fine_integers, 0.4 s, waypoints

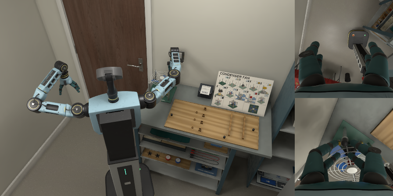R 538 -524 190, 2 4 -100, -100 -4 -2, 26, tips 18 -20 131, 19 22 131, -19 17 130, -19 -17 130. L 339 322 314, 0 0 -100, 0 -100 0, 112, tips 19 66 131, 19 -66 131, -19 -66 131, -19 66 131. Base. Camera -1065 -55 1457, 72 -11 -69, -18 -98 -4
53839,-52372,19045,-22395,21465,173,2607,1847,-1989,13081,1857,2239,13093,-1857,1705,12985,-1857,-1699,13006,33912,32154,31360,-31408,3,27,11170,1857,6607,13106,1857,-6607,13105,-1857,-6608,13105,-1857,6608,13105,0,0,0

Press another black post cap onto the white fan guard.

50891,-53442,21459,-22522,21538,226,2507,1846,-2047,13050,1857,2061,13137,-1857,2012,13100,-1857,-2068,13129,33874,32243,31346,-31414,13,7,11170,1857,6611,13104,1857,-6607,13105,-1857,-6607,13105,-1857,6614,13101,21,36,-1
